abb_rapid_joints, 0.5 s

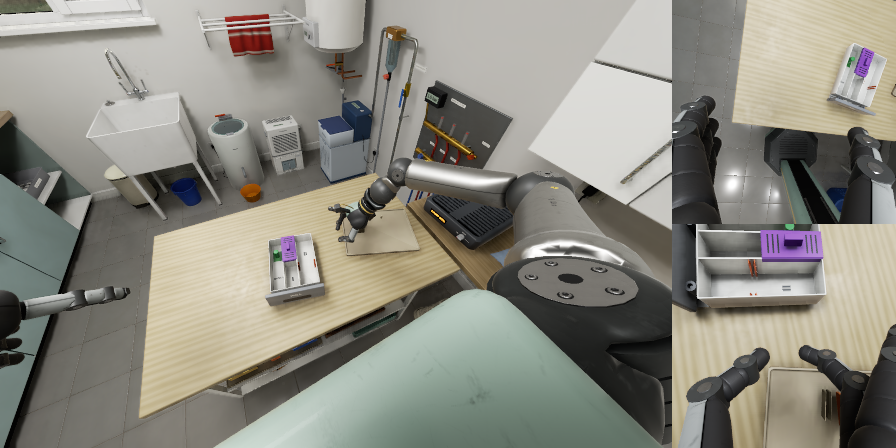R joints 53 64 -70 95 -52 2 127, 552 -286 140, 25 45 -86, 95 -27 14, 29, tips 0 -24 144, 23 98 133, 0 23 146, -23 101 131. L joints -51 107 81 144 -84 11 -106, 417 274 425, 37 -12 -92, -1 -99 12, 126, tips 0 76 145, 23 -74 147, 0 -74 147, -23 -74 147. Torso joints 921. Base. Head -28 50. Camera 122 -37 783, 56 -30 -77, -47 -88 0
T_ROB_R: MoveAbsJ [52.9,64.2,-69.9,95.4,-51.8,1.9,127.1], vmax, fine, tool0;
T_ROB_R: g_MoveTo 28.8;
T_ROB_R: Set_thumb [0.0,-23.8,144.3];
T_ROB_R: Set_index [23.0,98.4,133.0];
T_ROB_R: Set_middle [0.0,22.6,146.4];
T_ROB_R: Set_ring [-23.0,100.5,131.1];
T_ROB_L: MoveAbsJ [-50.7,106.7,80.9,144.3,-84.0,11.1,-106.1], vmax, fine, tool0;
T_ROB_L: g_MoveTo 126.1;
T_ROB_L: Set_thumb [0.0,75.7,144.9];
T_ROB_L: Set_index [23.0,-74.1,146.5];
T_ROB_L: Set_middle [0.0,-74.1,146.5];
T_ROB_L: Set_ring [-23.0,-74.1,146.5];
Set_torso [920.6];
Set_base [0.0,0.0,0.0];
Set_head [-28.3,50.0];

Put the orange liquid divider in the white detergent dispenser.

T_ROB_R: MoveAbsJ [59.5,59.2,-73.5,68.3,-56.8,15.2,109.5], vmax, fine, tool0;
T_ROB_R: g_MoveTo 29.2;
T_ROB_R: Set_thumb [0.0,-23.9,144.3];
T_ROB_R: Set_index [23.0,103.2,128.8];
T_ROB_R: Set_middle [0.0,23.4,146.3];
T_ROB_R: Set_ring [-23.0,103.2,128.4];
T_ROB_L: MoveAbsJ [-50.8,106.7,80.9,144.3,-83.9,11.0,-106.0], vmax, fine, tool0;
Set_base [-0.1,-0.1,0.0];
